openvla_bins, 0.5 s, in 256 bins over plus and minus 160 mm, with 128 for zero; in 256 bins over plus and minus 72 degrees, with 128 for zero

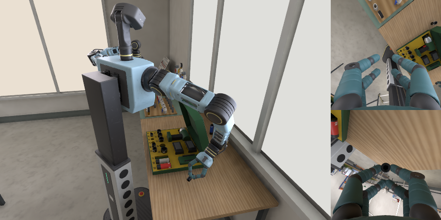R 136 332 909, -62 79 0, 74 58 -34, 14, tips 18 -15 130, 19 15 130, -19 6 127, -19 -6 127. L -205 -257 1348, 1 89 45, 90 18 -38, 24, tips 19 20 131, 19 -20 131, -19 -20 131, -19 20 131. Base. Camera 812, -1 -89 -45

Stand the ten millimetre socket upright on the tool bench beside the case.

115 137 137 180 89 117 1 128 128 128 128 128 128 128 128 128 128 128 128 128 128 128 128 128 128 55 128 128 128 128 128 128 128 128 128 128 128 128 128 128 128
